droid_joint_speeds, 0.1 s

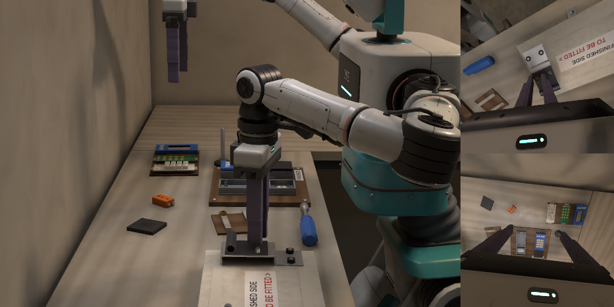R joints 131 23 -110 69 -54 101 -130, 500 -160 268, 0 0 -100, -13 -99 0, 128. L joints 93 75 -81 122 -82 100 -153, 362 329 73, 0 -1 -100, 36 93 -1, 21. Torso joints 304. Base. Camera 471 1493 560, -5 -96 -28, -100 5 0

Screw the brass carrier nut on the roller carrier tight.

[0.00, 0.00, 0.00, 0.00, 0.00, 0.00, 0.00, 0.00, -0.05, 0.01, 0.06, 0.02, -0.02, 0.01, 2.07, 0.84, 0.000, 0.000, 0.000, 0.00]
